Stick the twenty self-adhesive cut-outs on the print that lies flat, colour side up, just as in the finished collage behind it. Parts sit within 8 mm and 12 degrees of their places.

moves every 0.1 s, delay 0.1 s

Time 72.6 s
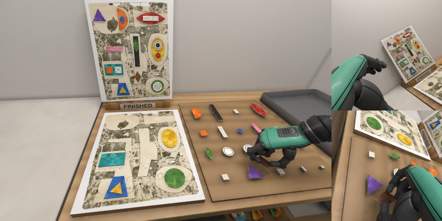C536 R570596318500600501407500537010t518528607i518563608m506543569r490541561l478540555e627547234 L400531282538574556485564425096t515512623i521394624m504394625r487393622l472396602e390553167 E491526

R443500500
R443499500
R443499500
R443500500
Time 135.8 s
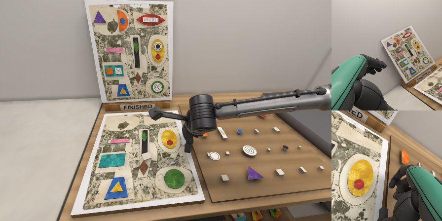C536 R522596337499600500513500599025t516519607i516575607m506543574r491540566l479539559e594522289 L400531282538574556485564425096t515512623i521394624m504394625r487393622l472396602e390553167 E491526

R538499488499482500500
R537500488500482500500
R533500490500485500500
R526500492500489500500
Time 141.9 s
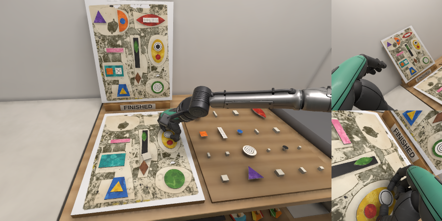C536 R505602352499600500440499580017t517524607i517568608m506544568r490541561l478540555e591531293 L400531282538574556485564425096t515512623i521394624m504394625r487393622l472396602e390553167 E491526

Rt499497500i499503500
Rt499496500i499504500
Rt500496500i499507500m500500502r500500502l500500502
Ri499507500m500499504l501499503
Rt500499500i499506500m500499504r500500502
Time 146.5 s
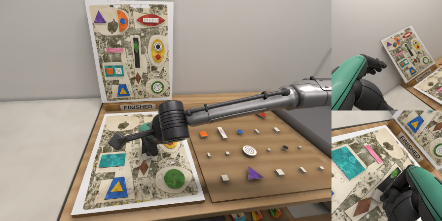C536 R489596326499600500458500591000t521544580i518548625m506544574r490540566l478538560e583524296 L400532282538574556485564425096t515512623i521394624m504394625r487393622l472396602e391553167 E491526

R499506498
R500502500
hold
R500498500
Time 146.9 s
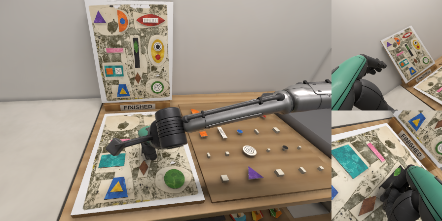C536 R489598325499600500459499591000t521544580i518548624m506544574r490540566l478538560e582526297 L400531282538574556485564425096t515512623i521394624m504394625r487393622l472396602e390553167 E491526

R500496501i499501500
R500492502
R499490504e498493499
R498491505e498491499
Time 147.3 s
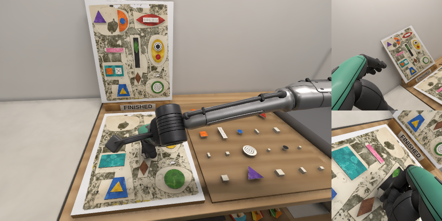C536 R489596325499600500459500591000t521544580i517546624m506544574r490540566l478538560e582525296 L400531282538574556485564425096t515512623i521394624m504394625r487393622l472396602e390553167 E491526

R497493506i500502501e497495500
R497494507
R497496507
R498493504
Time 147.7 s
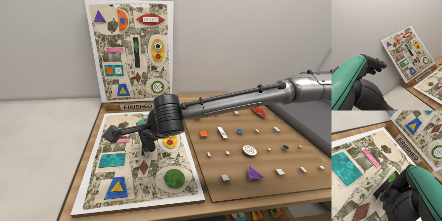C536 R487593328499600500459500591000t521544580i517548625m506544574r490540566l478538560e581522296 L400531282538574556485564425096t515512623i521394624m504394625r487393622l472396602e390553167 E491526

R499490502
R500487500
R500488500
R500492500
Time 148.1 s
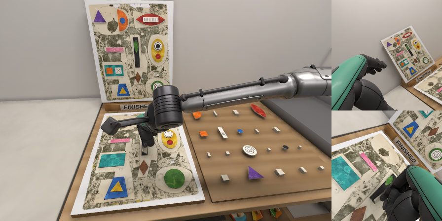C536 R487589329499600500459500591000t521544580i517548625m506544574r490540566l478538560e581521296 L400531282538574556485564425096t515512623i521394624m504394625r487393622l472396602e390553167 E491526

hold
hold
hold
R510502495
R519505490
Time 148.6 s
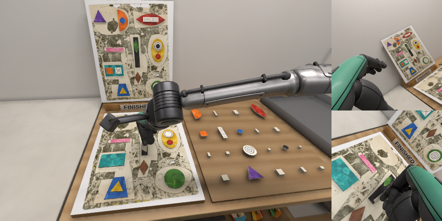C536 R487587329499600500459500591000t521544580i517548625m506544574r490540566l478538560e581521296 L400531282538574556485564425096t515512623i521394624m504394625r487393622l472396602e390553167 E491526

R518510490
R512514494
R505513497e503501499
R502508499
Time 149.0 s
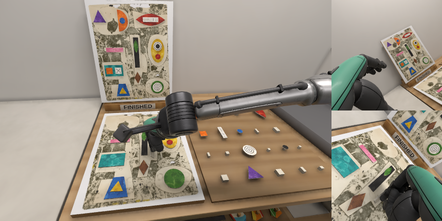C536 R493591325499600500459499591000t521544580i517548625m506544574r490540566l478538560e587523294 L400531282538574556485564425096t515512623i521394624m504394625r487393622l472396602e390553167 E491526

R503503500
R506503499
R507502499
R507502499
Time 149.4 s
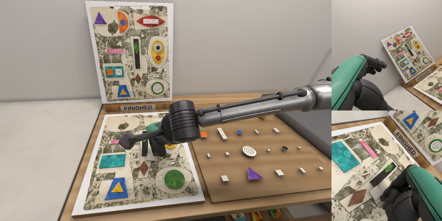C536 R495595325499600500459500591000t521544580i517548625m506544574r490540566l478538560e588524294 L400532282538574556485564425096t515512623i521394624m504394625r487393622l472396602e391554167 E491526

R507502498
R507502498
R507502499
R507502499
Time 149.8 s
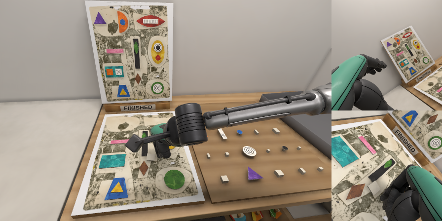C536 R497595325499600500459500591000t521544580i517548625m506544574r490540566l478538560e591525292 L400532282538574556485564425096t515512623i521394624m504394625r487393622l472396602e391553167 E491526

R507503499
R507504499
R507505499
R506505499
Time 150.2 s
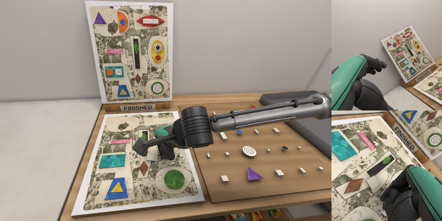C536 R500597324499600500459500591000t521544580i517548625m506544574r490540566l478538560e593526291 L400532282538574556485564425096t515512623i521394624m504394625r487393622l472396602e390553167 E491526

R505505499
R504505499
R503504500
R501502500500500498500
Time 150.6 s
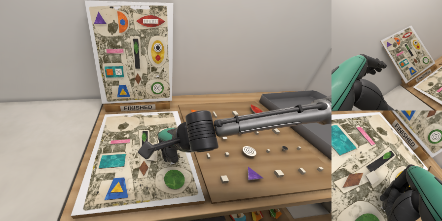C536 R503599324499600500459500591000t521544580i517548625m506544574r490540566l478538560e595527290 L400532282538574556485564425096t515512623i521394624m504394625r487393622l472396602e390553167 E491526

R499501500499500492500
R497500500498500485500
R497501501497500482500i500499500e465484515
R497501501497500482500
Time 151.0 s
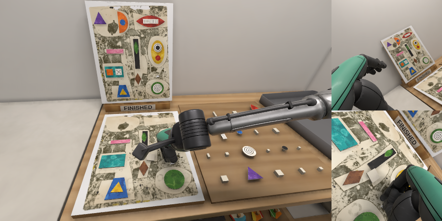C536 R503600324506600499459503591000t521544580i517549625m506544574r490540566l478538560e590525293 L400532282538574556485564425096t515512623i521394624m504394625r487393622l472396602e390553167 E491526

R498501500497500484500
R499501499498500488500i499500500
R502500499i499501500
R504500499
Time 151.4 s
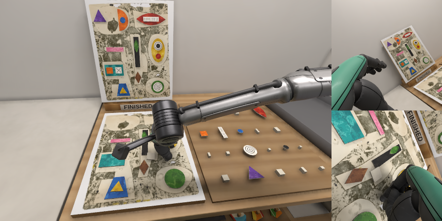C536 R503599324532595495462518591000t521544580i517547624m506544574r490540566l478538560e578519297 L400531282538574556485564425096t515512623i521394624m504394625r487393622l472396602e391553167 E491526

R506500500
R505500500500500500500
R504499499
R504497499500500501500i500502501
